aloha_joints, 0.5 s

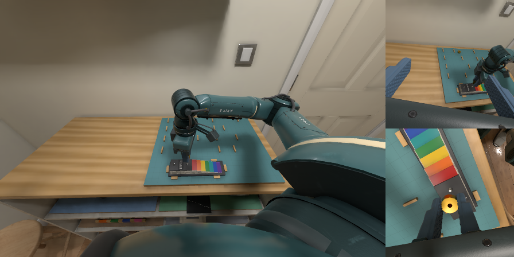R joints 73 49 -71 125 -96 101 -153, 363 -174 98, 1 0 -100, -73 68 -1, 22. L joints 76 47 -13 136 -88 91 38, 344 134 422, 63 -66 -41, -72 -70 3, 110. Torso joints 379. Base. Head -31 40. Camera 102 -44 467, 66 -39 -64, -51 -86 0
[1.331, 0.825, -0.220, 2.379, -1.542, 1.586, 0.661, 1.00, 1.278, 0.857, -1.235, 2.190, -1.675, 1.770, -2.671, 0.20, 0.379, 0.000, 0.000, 0.000, -0.537, 0.698]

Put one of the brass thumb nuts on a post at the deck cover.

[1.332, 0.825, -0.221, 2.379, -1.542, 1.586, 0.662, 1.00, 1.254, 0.867, -1.249, 2.200, -1.703, 1.750, -2.682, 0.09, 0.379, 0.000, 0.000, 0.000, -0.534, 0.699]
